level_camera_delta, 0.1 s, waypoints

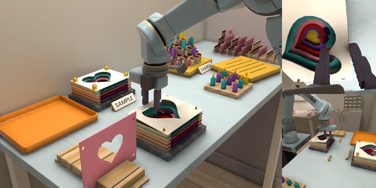R 32 377 739, 0 100 0, -75 0 66, 29. Base. Camera 1264, -1 42 91, 100 2 0

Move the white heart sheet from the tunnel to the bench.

R501492500500500500490
